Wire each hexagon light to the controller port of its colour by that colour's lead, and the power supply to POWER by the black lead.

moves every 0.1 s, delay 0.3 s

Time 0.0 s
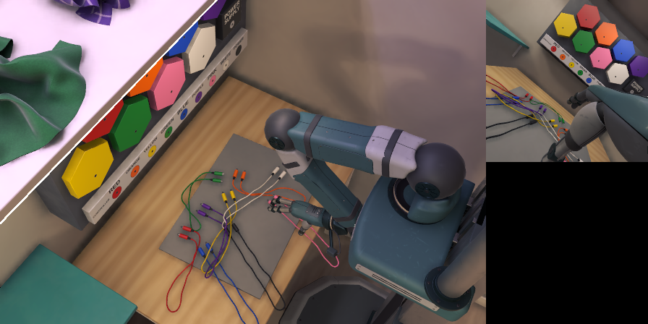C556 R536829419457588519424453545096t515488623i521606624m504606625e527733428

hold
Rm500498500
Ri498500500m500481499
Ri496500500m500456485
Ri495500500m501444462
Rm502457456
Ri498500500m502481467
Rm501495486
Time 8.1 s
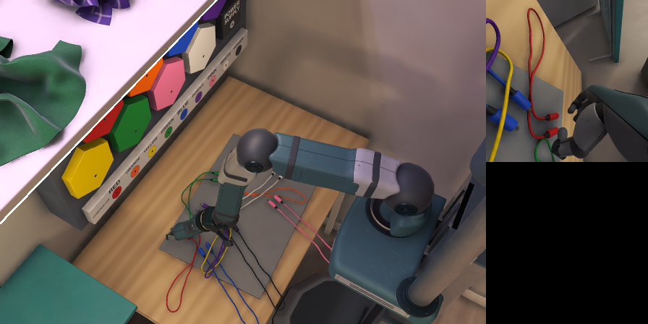C556 R457864425482587547407500463020t517523607i517571607m506544574e511730411

R500512499
R500509499
R500505500
R501503500500500500500
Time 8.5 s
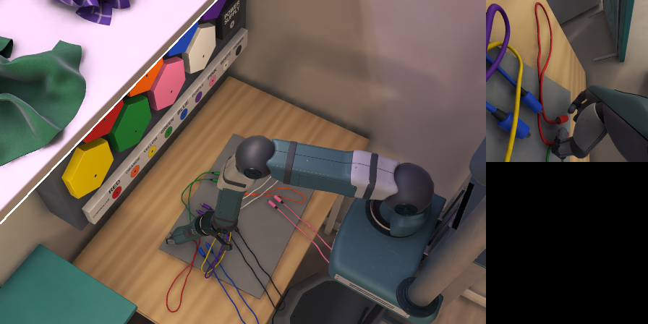C556 R457870425482587546407500463020t517523607i517571607m506544574e511737410

Rt500499500i500501501
hold
hold
hold
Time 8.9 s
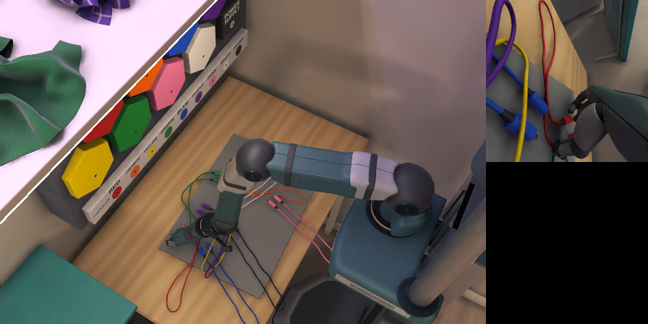C556 R456872425481587546407500463020t516523606i517571607m506544574e511739410

R501501500
R501500501t501504500i500496501
hold
Rt501504500i501495500
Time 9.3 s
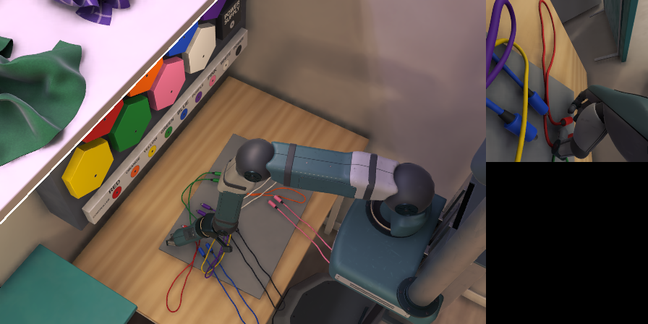C556 R456872424481587546407499463020t516522606i517571607m506544574e511739410

Rt501503500i501495500
Ri501495500
Rt500502500i500495500
Rt499497500i500495500
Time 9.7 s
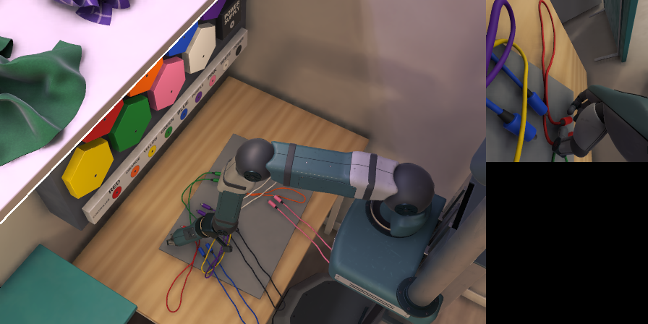C556 R456872424481587546407500463015t517525606i517568608m506544574e511739410

Ri500495500
Rt500497500i501495500
Ri500495500
Ri500496500
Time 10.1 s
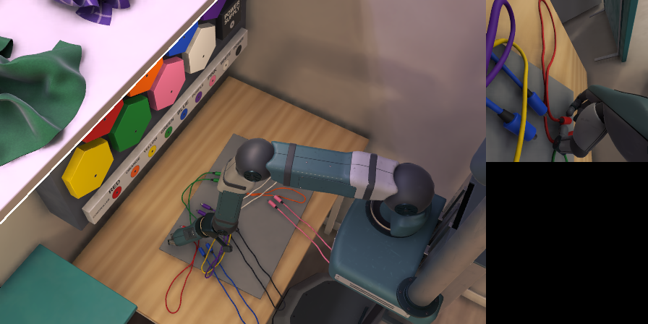C556 R456872425481587546407500463011t517527606i518563608m506544574e511739410

Ri500496500
Ri500496500
Ri500496500
Ri500496500
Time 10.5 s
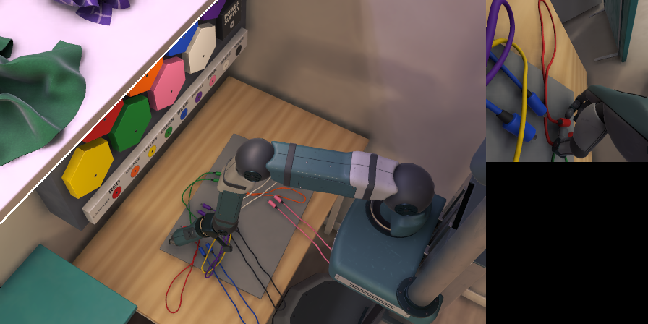C556 R456872425481587546407500463012t517524606i518558607m506544574e511738410

Ri500500501
Rt500503499i500499499
Rt501506499i501497498m500500497
R500501500t501507498i501495497
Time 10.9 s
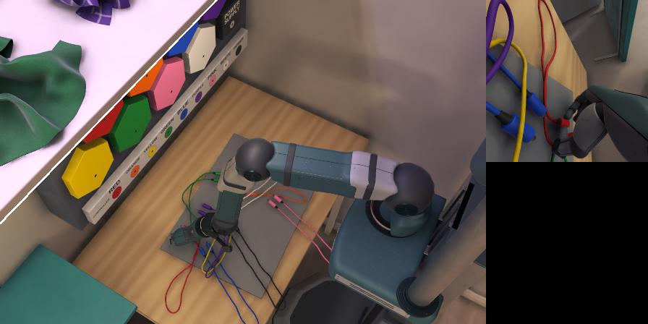C556 R456872425481587546407500463010t517524606i519554607m506544574e511738410

Ri501495498m500500497
Rt500504499i501495498m500500497
Rm500500497
Rt500504499i501494498m500500497
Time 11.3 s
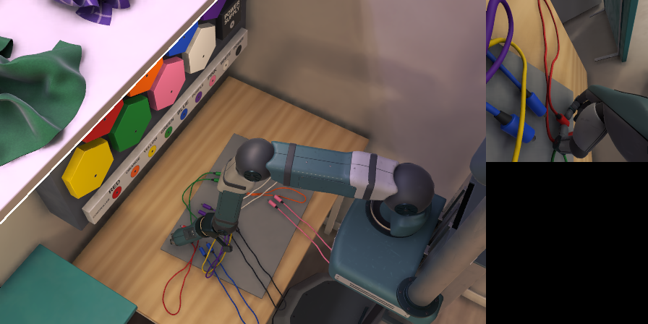C556 R456872425481587546407500463005t518528606i519553607m506544572e511739410

R500501500m500500497
R498500495500499500500i501493497m500500497
R495499490500498500500t500504498i501492496m500500497
R492499486500497500500
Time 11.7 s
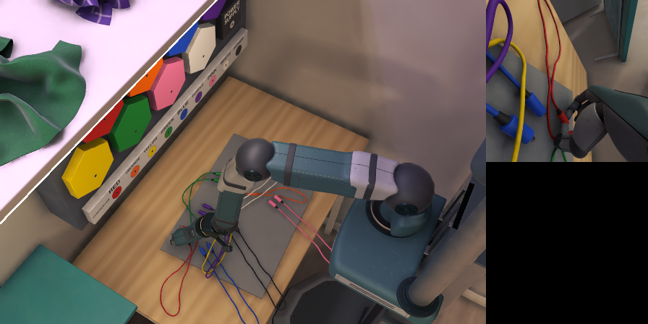C556 R457872424481587546407500463003t518530606i520553607m506544569e511738410

R491500484500496500500t500503498m500501498
R491500483500496500500t499501499i500493497
R492500484500496500500m500501500
R495500490m500500502
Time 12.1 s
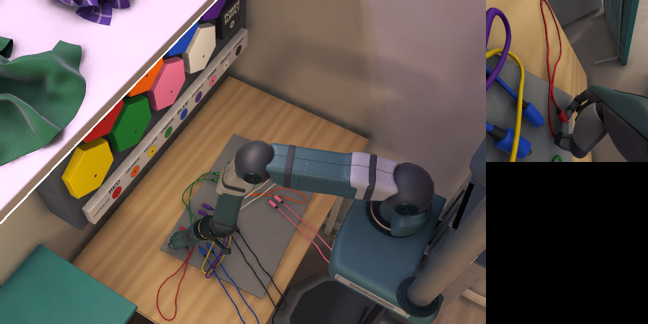C556 R455871421480587546408500460002t518532607i520554609m506544565e510738408

R498500496
Rm500499502
hold
Rm500500501
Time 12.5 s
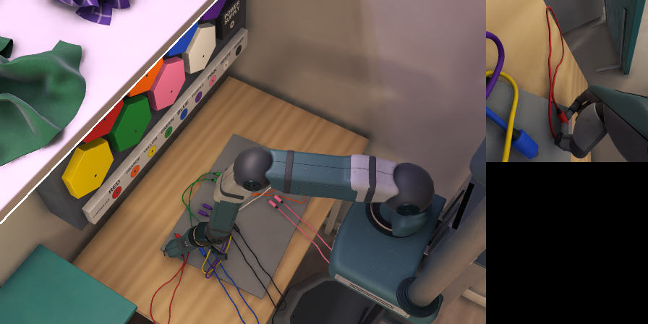C556 R451871415478587545410500456003t518531607i519554609m506545564e510739404

Rt500500499i501498497m500500502
Rt500497501i500507499m500500505
Rt500495500i499513498m500500504
Ri498514499
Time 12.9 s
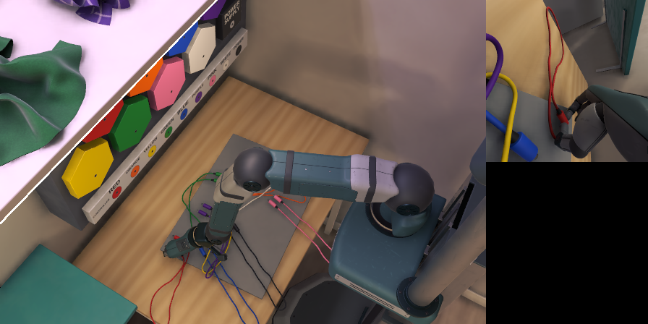C556 R451871414478587545410500456002t518531607i519554609m506544566e510739404

Rm500500504
Ri499503500m500500504
hold
R501500500
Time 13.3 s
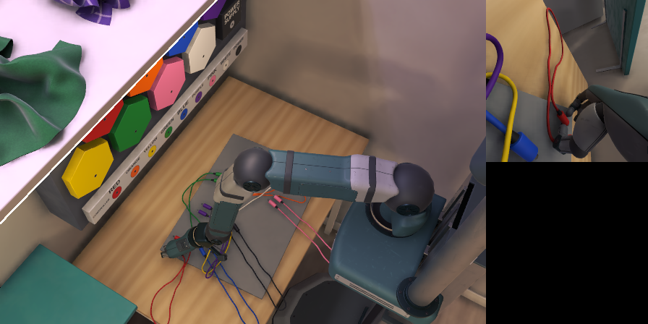C556 R451871414478587545410500456012t518527607i518565607m506544570e510739404

R507502497
R512504494500499500500
R510504495
R505503498t500499500
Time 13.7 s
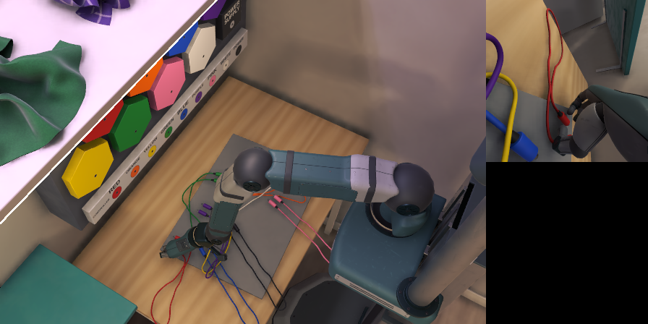C556 R451872414478587545410500456015t518526607i517568608m506544574e510739404

hold
hold
hold
Rt501499500
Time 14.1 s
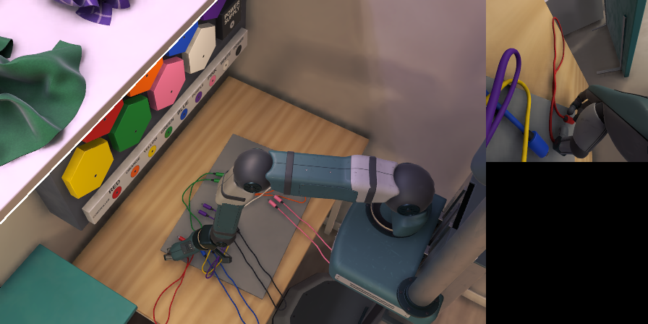C556 R455872413477587545411499455014t517526606i517568607m506544574e510739403

Ri500501501
R499502501
R494500502t501500501
R493500502t501504501i500496501
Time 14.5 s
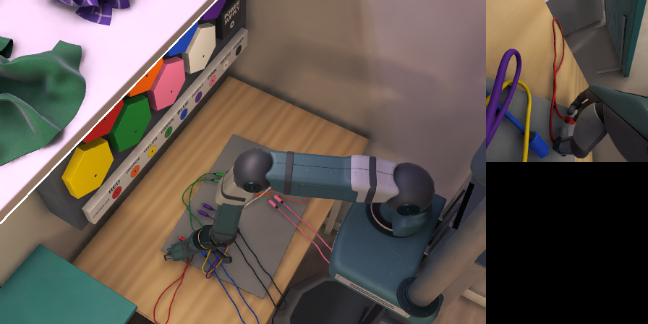C556 R455872413477587544411499455015t517526606i517568607m506544574e510739403

R495500502t500505500
Ri500495500
Rt500503500i501495500
Rt500502500i500495500
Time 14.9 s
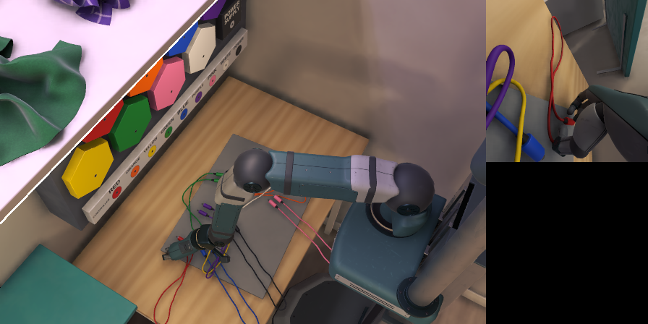C556 R453872413477587544411500455015t517525606i517568607m506544574e510739403

Rt500498500i501495500
Rt500496500i501495500
Ri501495500
Ri500495500
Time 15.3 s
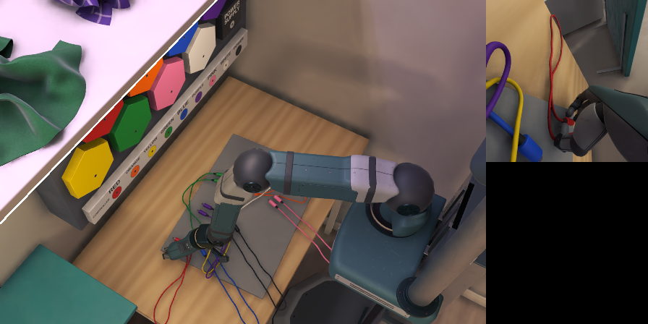C556 R453872413477587545411500455007t517531607i518561608m506544574e510739403

Ri500496500
Ri500496500
Ri500496500
Ri500496500
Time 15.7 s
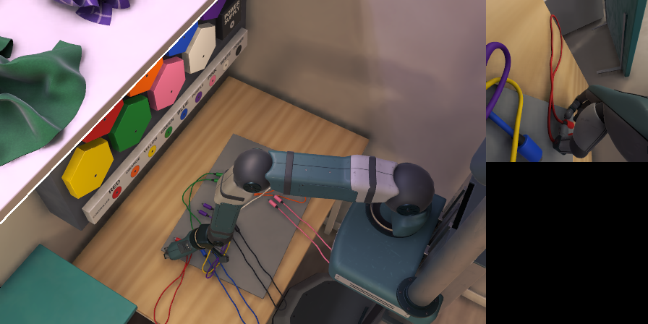C556 R453872413477587545411500455007t517527606i519555607m506544574e510739403

Ri501496500
Ri500498500
Rt500504499i500499499
Rt500506498i500497498m500500497
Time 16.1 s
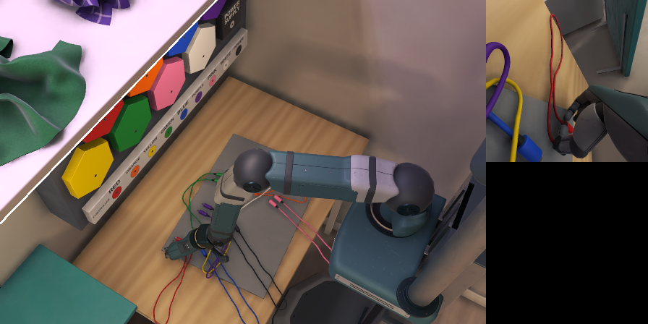C556 R453872413477587545411500455006t517527607i519551607m506544574e510739403

Rt501508497i501495497
Rm500500497
R500500500i501495498m500500497
Rt500503499m500500497
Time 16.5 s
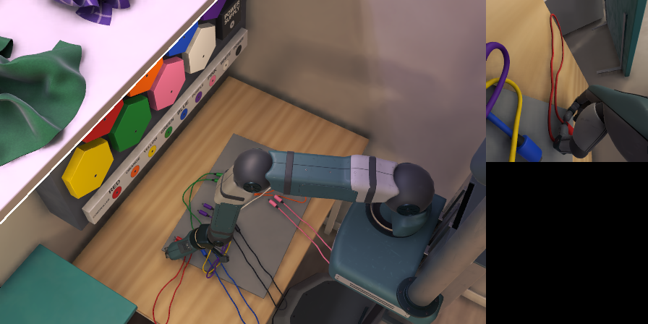C556 R453872413477587545411500455003t517529607i519551607m506544574e510739403

Rt500501500i501497499m500500497
Rt500502499i500496498m500500497
Ri500495497m500500497
Rt501503498i501494497m500500497
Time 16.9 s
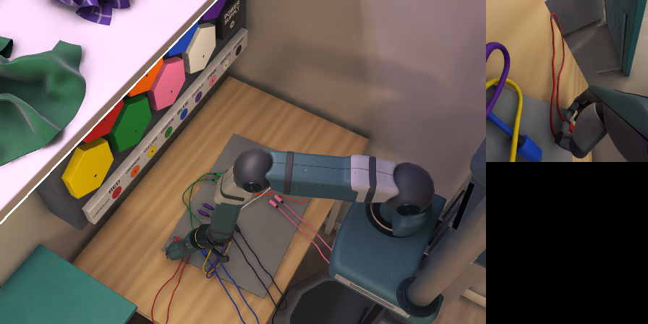C556 R453872413477587545411500455000t518533606i520549607m507544570e510739403

Ri501495497
Rt500503498i501494497m500501498
Rt500504498i501493496m500501498
Rt500503498i501494496
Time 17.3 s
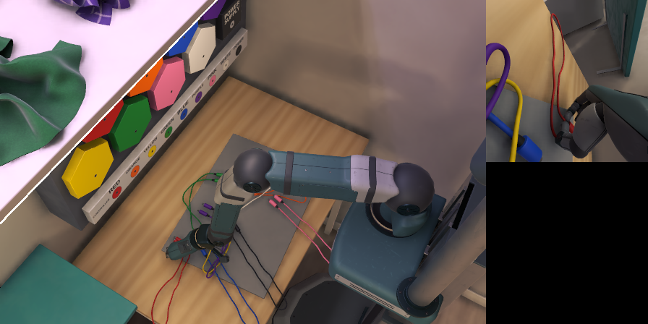C556 R453872413477587545411500455000t518533606i519549607m507544566e510739403

Rt500504498i501493496
Rt501504497
Rt501505497i499493496
hold
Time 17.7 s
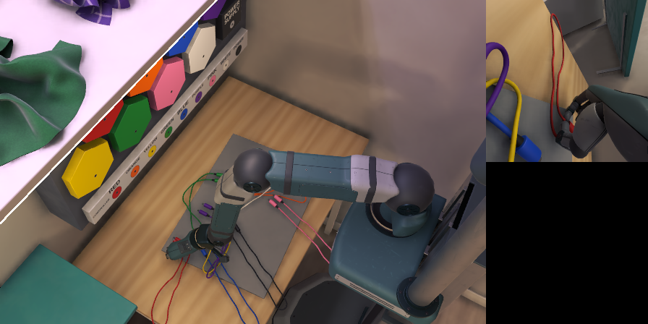C556 R453872413477587545411500455000t518534607i521550608m507545563e510739403

hold
Rt501504497
Rt501505497
Rt501503498i501495496
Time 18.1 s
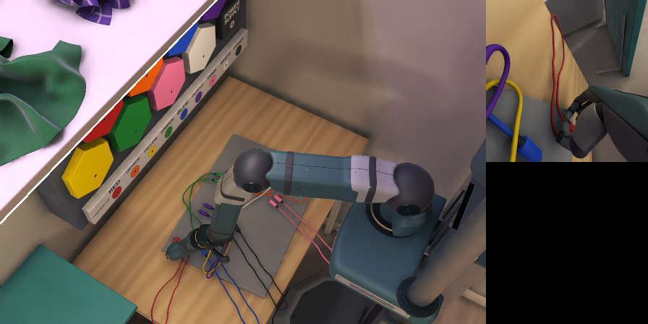C556 R453872413477587544411500455000t517534607i519550608m507545563e510739403

Rt500498500i499505499m500499504
Rt500493500i498516500m500497506
Rt500491501i498518500m500499506
Rt500490502i498515501
